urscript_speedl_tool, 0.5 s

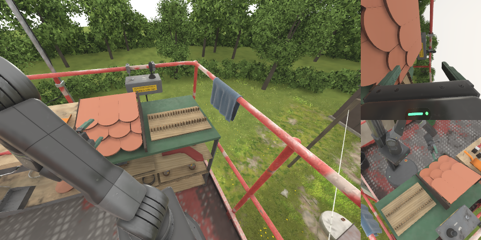R -435 476 472, 9 8 99, -3 -100 8, 110. Base. Camera 693, 0 65 76, 100 0 0

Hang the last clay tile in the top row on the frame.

speedl(in_tool([0.003, 0.003, -0.013, 0.00, 0.00, 0.00]), a=5)
rq_move(0)
set_base([0.000, 0.000, 0.000])
